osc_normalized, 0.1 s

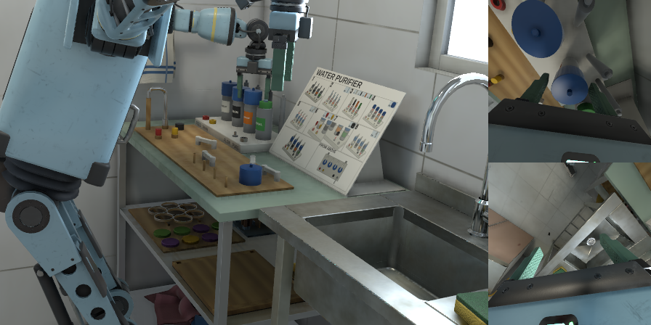R 334 -371 353, -1 0 -100, 42 91 0, 110. L 526 508 151, 0 0 -100, 89 -45 0, 77. Base. Camera -36 -1508 543, 25 93 -28, 97 -24 6

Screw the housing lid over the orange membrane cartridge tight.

[0.000, 0.000, 0.000, 0.000, 0.000, 0.000, -1.00, -0.004, 0.000, -0.001, -0.002, 0.001, 0.148, 0.15, 0.000, 0.000, 0.000]
